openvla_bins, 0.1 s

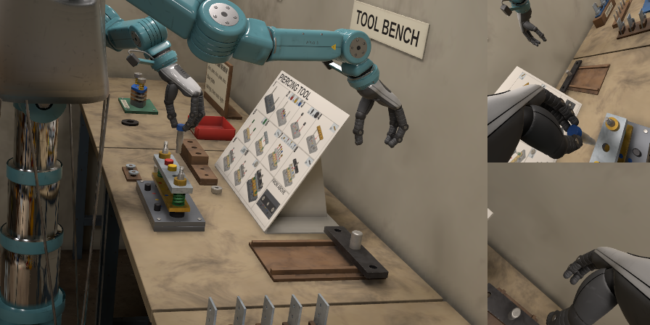R 279 -49 1595, -12 94 31, 95 2 31, 58, tips 15 10 124, 24 83 125, 6 83 125. L -146 -90 1747, -13 94 31, -96 -19 18, 14, tips 14 -32 124, 23 -61 125, 6 -62 125. Base. Camera 1520, 12 -94 -31

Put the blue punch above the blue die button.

128 128 128 128 128 128 153 128 128 128 128 128 128 128 128 128 126 135 130 126 129 125 1 128 128 128 128 128 128 128 128 128 128 128 128
